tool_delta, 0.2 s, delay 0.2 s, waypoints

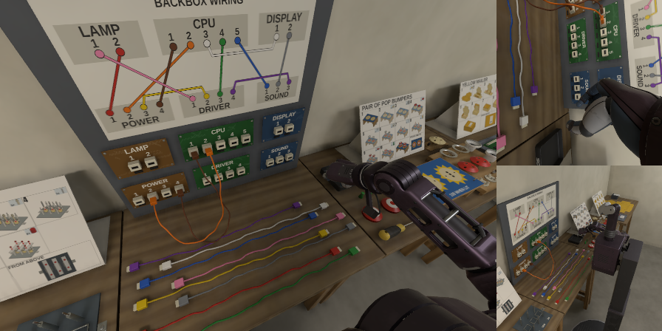R 260 448 408, 27 83 48, -83 -4 55, 17, tips 13 18 104, 13 60 105, 5 36 63, -8 34 55, -18 32 50. Base. Head -23 43. Camera 1526, 0 68 73, 100 0 0

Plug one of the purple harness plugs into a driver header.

R509527532509502515501t500500500i500500500m500500500r500500500l500500499 B500500500
